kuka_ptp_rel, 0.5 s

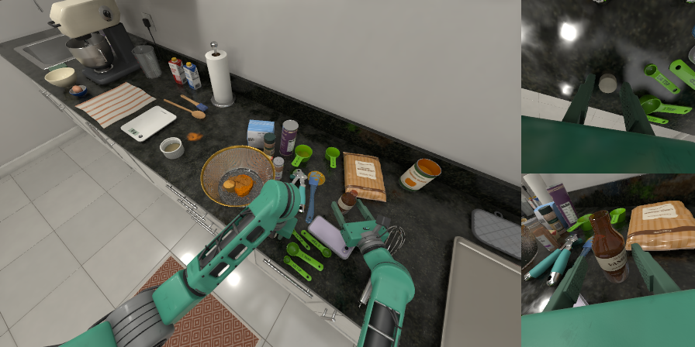R joints -6 5 15 77 71 -49 132, 653 -32 57, 72 64 -26, 67 -75 -1, 75. L joints -15 -16 57 69 124 143 146, 442 121 11, 0 0 -100, 13 -99 0, 42. Torso joints 419. Base. Head 35 55. Camera 258 42 641, 46 33 -82, 58 -81 0

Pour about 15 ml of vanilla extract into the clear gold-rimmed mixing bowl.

R: PTP_REL {A1 -1.16, A2 3.06, A3 -1.07, A4 -3.55, A5 0.09, A6 2.13, A7 -1.70}
L: PTP_REL {A1 0.03, A2 0.32, A3 -1.92, A4 0.51, A5 1.66, A6 -2.19, A7 1.62}
